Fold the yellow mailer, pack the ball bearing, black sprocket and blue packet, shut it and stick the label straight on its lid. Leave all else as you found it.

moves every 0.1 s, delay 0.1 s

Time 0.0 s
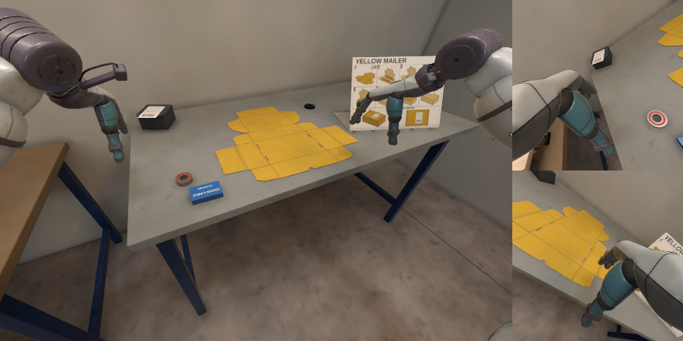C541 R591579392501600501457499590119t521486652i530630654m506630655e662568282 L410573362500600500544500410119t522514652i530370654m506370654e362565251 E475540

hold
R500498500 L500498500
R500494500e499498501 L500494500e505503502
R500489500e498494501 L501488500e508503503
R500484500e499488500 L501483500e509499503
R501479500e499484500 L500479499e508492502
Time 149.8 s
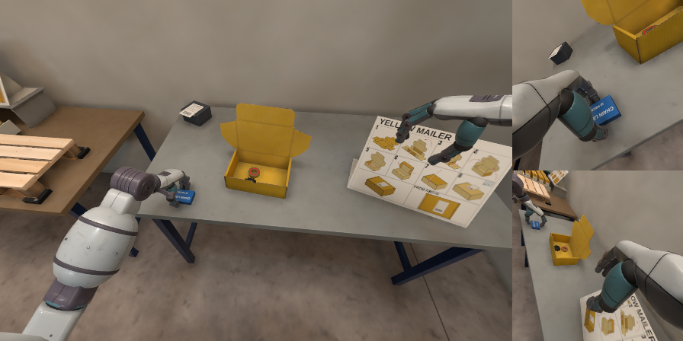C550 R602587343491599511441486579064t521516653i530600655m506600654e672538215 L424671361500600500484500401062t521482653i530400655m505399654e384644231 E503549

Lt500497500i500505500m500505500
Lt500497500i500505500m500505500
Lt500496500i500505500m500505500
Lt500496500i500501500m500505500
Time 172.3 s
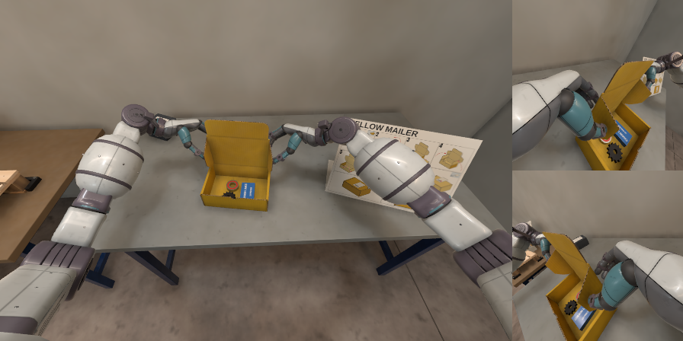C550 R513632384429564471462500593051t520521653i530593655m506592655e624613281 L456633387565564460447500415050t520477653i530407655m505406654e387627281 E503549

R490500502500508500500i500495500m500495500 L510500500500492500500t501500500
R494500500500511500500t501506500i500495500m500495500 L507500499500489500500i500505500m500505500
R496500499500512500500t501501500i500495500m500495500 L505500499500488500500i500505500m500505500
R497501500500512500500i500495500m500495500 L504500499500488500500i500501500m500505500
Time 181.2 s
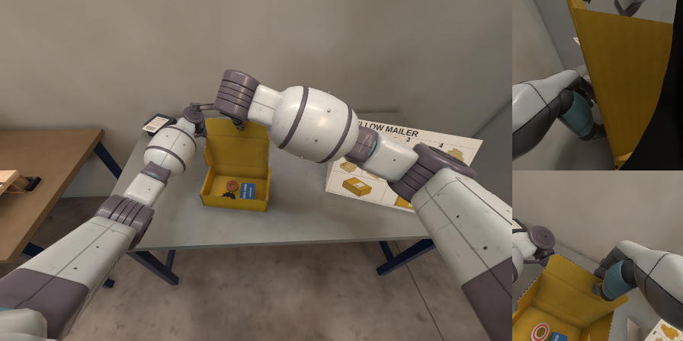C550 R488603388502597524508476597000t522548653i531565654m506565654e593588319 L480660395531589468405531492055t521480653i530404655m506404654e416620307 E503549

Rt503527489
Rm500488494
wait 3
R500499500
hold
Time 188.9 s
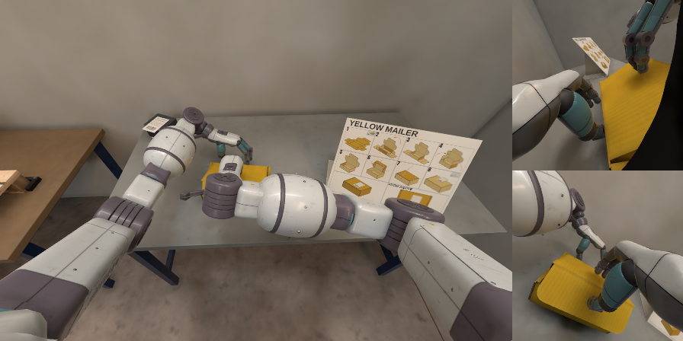C550 R480640359504595532510468594059t520516653i530595655m506596655e590615303 L479661395531589468405531492055t520480653i530404655m506404654e415621307 E503549

R501496513505500499500t502506499e502494505 Lt503500500
R501500511t502507499
R501506508499500500500t502508499 Lt504499500
R501512505495500501500t502508500
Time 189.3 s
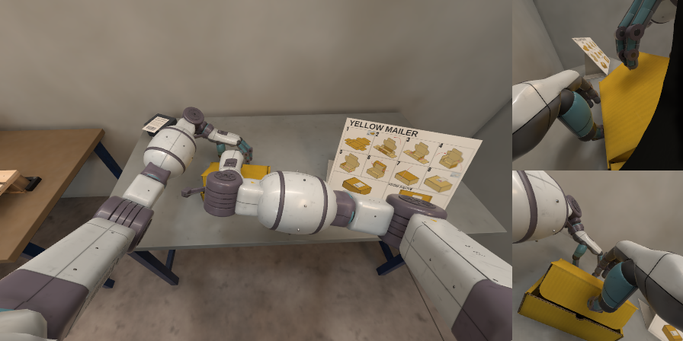C550 R481638363504593538510462592059t520516653i530595655m506596655e590613305 L479661395531590468405531493055t519480653i530404655m506404654e415621307 E503549

R500518501491500501500t502508500 Lt505500501
R500520499488500502500t502509500
R500519499485500502500e498503498 Lt506500501
R500515501484500502500t502505500i500503500m500502500e497500501
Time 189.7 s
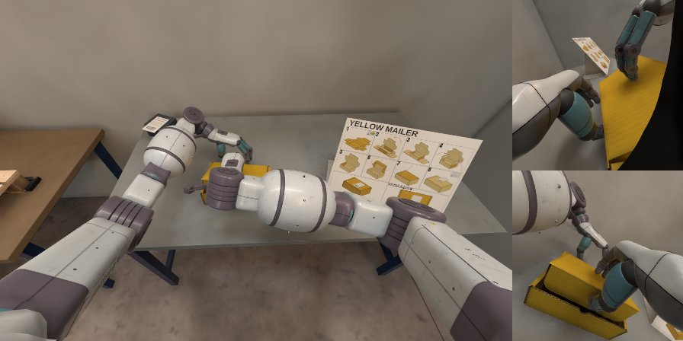C550 R481644363503596526510474596056t521519653i530595655m506596655e590616303 L479661395531590468405531493055t519480653i530404655m506404654e415621307 E503549

R500512503483500502500m500502501e496499503
R500510505482500502500m500502501 Lt506499500
R501507507483500502500m500502501 Lt507499500
R501505507487500502500m500503501
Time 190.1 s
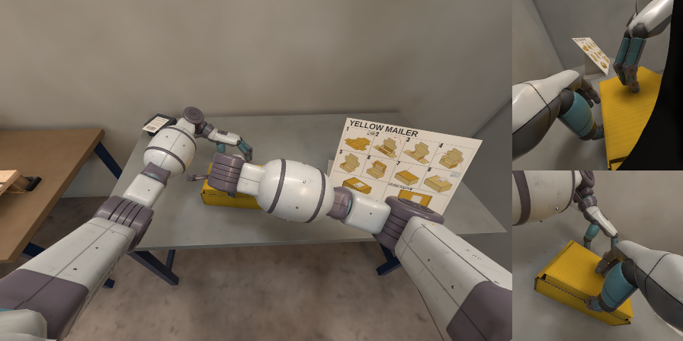C550 R481649362501600505511495599061t522516654i530598655m506597654e588615304 L479660395531590468405531493055t519480654i530404655m506404654e415621307 E503549

R501504505497500501500t499503500m500501500
R500505502507500500500t499496500
R500506500512500499500t499494500
R500505498511500499500t499495500 Lt502500499
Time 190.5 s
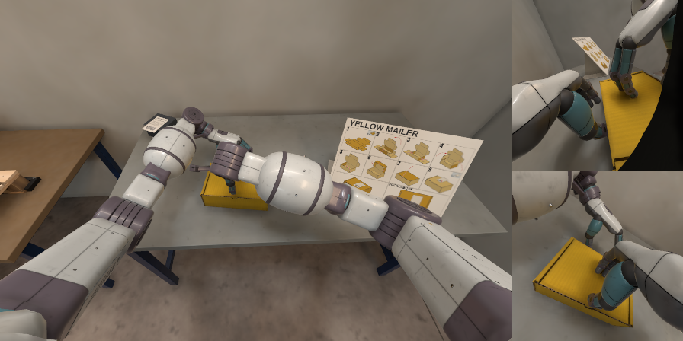C550 R481651364500600501511499599056t522521653i530597655m506599654e588616303 L479661394531589468405531493055t524480654i530404655m506404654e415621306 E503549

hold
R500504499 Lt501500500
Rt499498500
R500504500501500500500t499497500 Lt500500501
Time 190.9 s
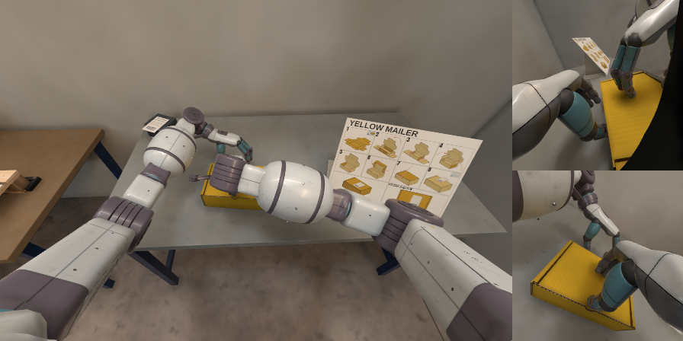C550 R481651364501600508511492599059t522519653i530598655m506599654e588617302 L480661394531589468405531492055t524480653i530404655m506404654e415621306 E503549

Lt499500500
Rt499497501
R500502499e501497501 L499500501t499500500
R501491498t499497501e501494504 L496496504t499500500
R503477497e503491506 L491491507500501500500
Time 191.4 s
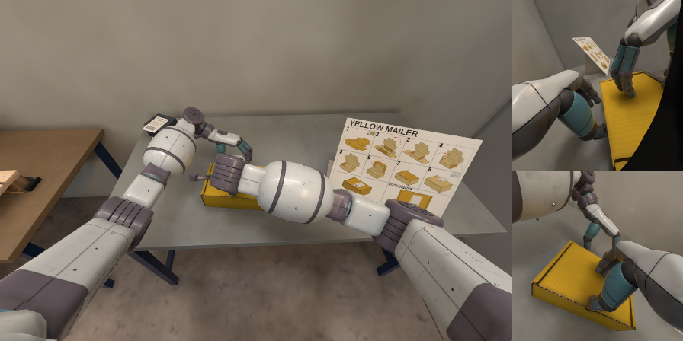C550 R481651364500600508511492599059t522519653i530598655m506599654e589616303 L479661394531589468405531492054t523480653i530404655m506404654e415621307 E503549

R509460493t500499500e506487508 L486485508t499500500
R515452489t500501499e512483508 L483481508500502500500
R523452487500499499500e520482504 L482481506
R531457489499497499500e528481500 L483480505
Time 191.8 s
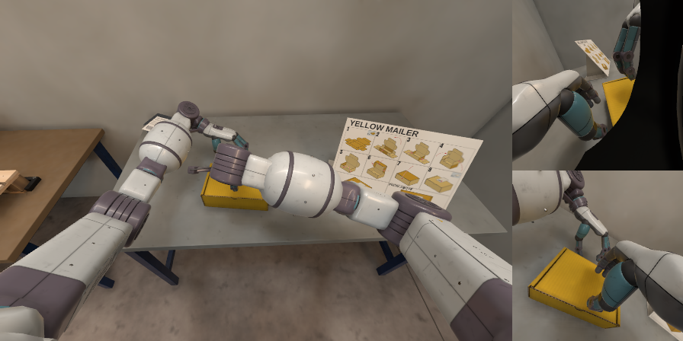C550 R484638361500600509511491599061t521517654i530598655m506599654e592612305 L474655397531589468405531494055t522480653i530404655m506404654e414617309 E503549

R542468493499494500500e543481491 L482479503
R551480497499491500500e556482481 L482479502
R556484498499490500500e562480473 L483478502
R556483498499489501500e562477468 L486476501
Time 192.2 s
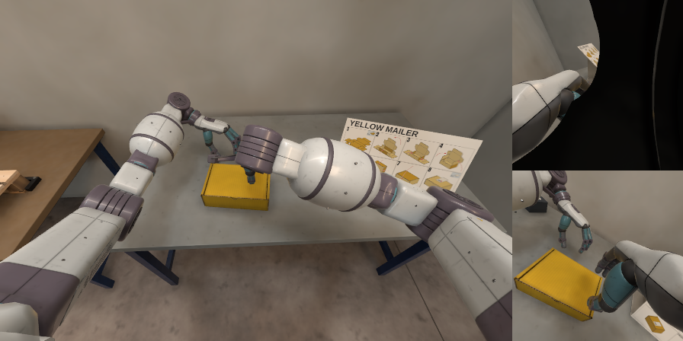C550 R503623358500600509501491600061t521517653i530598655m506599654e614602299 L466646399531589467405531494055t522480653i530404655m506404654e409613311 E503549

R555484496499490501500e561475464 L488475499
R555486494499490501500e559474460 L492475497
R554484493500490501500e556471457 L496473496
R555485493500490501500e553469453 L499473495
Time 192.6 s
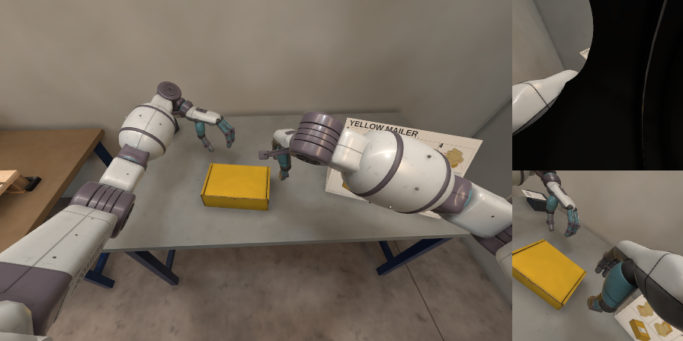C550 R522618356498600508489492599061t521517653i530598655m506599654e632595288 L462637399531590468405531494055t522480653i530404655m506404654e406611311 E503549

R554485491500491501500e550466450 L499473494
R554484490500491501500 L499472495
R553484488500491501500 L499472495
R553485487500491501500 L500474495
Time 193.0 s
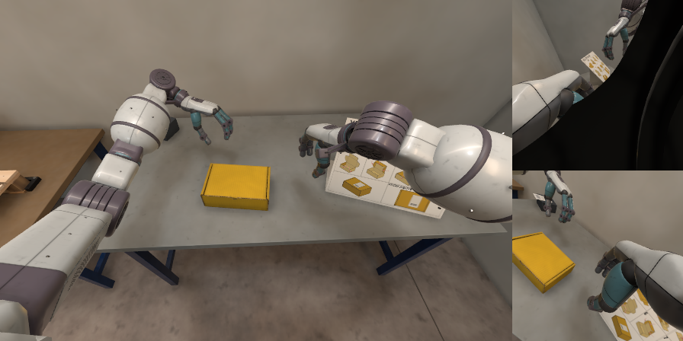C550 R544611353497600509475491596061t521517653i530598655m506599654e652581268 L461625397531590468405530494055t522480653i530404655m506404654e403609311 E503549

R553484486500491501500 L499473495e488490502
R553483485500491501500 L499472495e483485502
R552484484500492501500 L498472495e485486502
R551484483501492501500 L499473494
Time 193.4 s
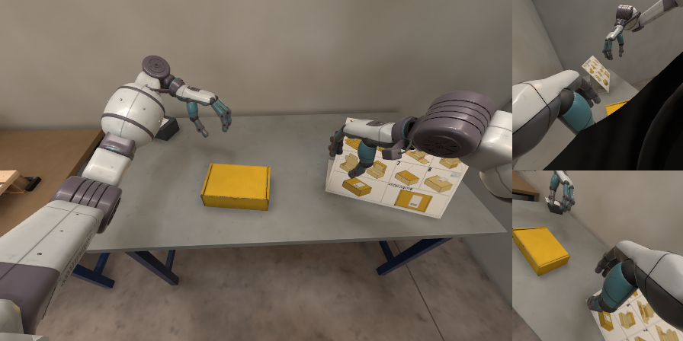C550 R565604347495599509463490592061t521517653i530598655m506599654e666565245 L461614394530590468405530494055t522480653i530404655m506404654e399606312 E503549

R551484482501492501500 L499473494
R551482481501492501500 L500472495
R551482480500492501500 L500472495e490487503
R550483479500493501500 L500473495e485483503
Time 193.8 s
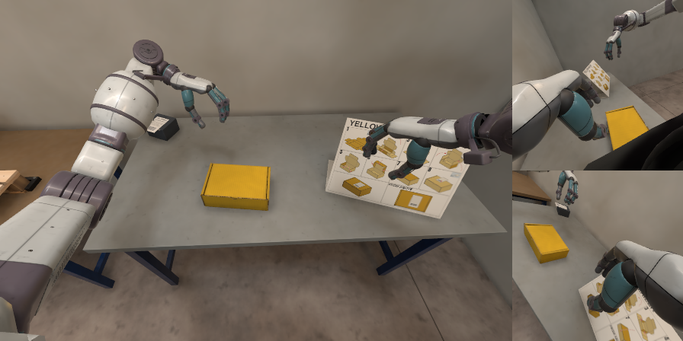C550 R586597340494599510453488587061t521517653i530598655m506599654e672546221 L461603392531590468405531494055t522480653i530404655m506404654e396602313 E503549

R549482478501493501500 L498472495e487483503
R547482478501493500500e493466457 L499474495
R540485482501495500500e493478467 L499478496
R529490487500496500500 L500484497
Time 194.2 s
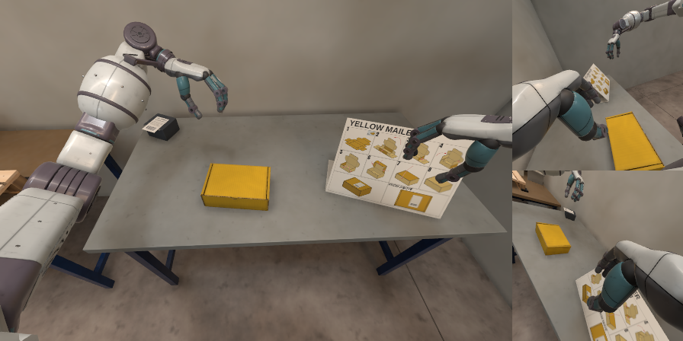C550 R608589330492599512443486581061t521517653i530598655m506599654e670527198 L461590390531590468405531494055t522480653i530404655m506404654e392596314 E503549

R517495493 L500491499
R506499498
hold
hold
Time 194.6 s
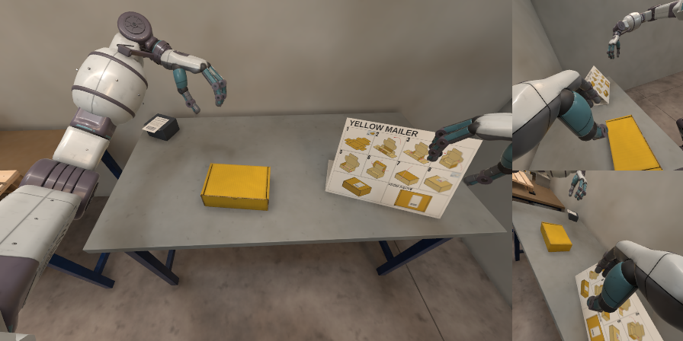C550 R613587327492599511441486580061t521517653i530598655m506599654e669525195 L461587389531589467405531494055t522480653i530404655m506404654e391595314 E503549

hold
hold
R501500499
L501499500
